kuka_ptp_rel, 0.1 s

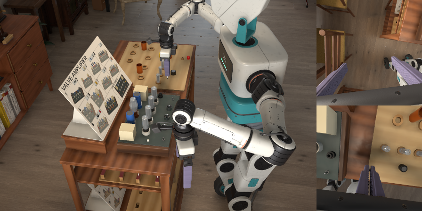R joints 93 74 -92 127 91 -91 71, 351 -305 115, 0 -1 -100, -30 -95 1, 5. L joints 118 76 -97 99 -80 109 -156, 400 441 248, 0 0 -100, 0 -100 0, 128. Torso joints 401. Base. Camera 546 1246 1233, -7 -76 -65, -99 12 -4

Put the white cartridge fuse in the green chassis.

R: PTP_REL {A1 -0.07, A2 -4.79, A3 0.63, A4 -1.85, A5 0.39, A6 -0.35, A7 2.96}
R: GRIP(0.0)
